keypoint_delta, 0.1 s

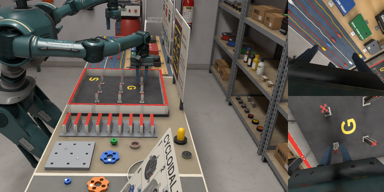R 3 556 1315, 0 100 0, -100 0 -1, 29. L -177 410 1724, 0 100 0, 59 0 -81, 110. Base. Camera 1448, 1 45 90, 100 -3 0

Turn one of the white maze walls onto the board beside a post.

R500492500 L500500500
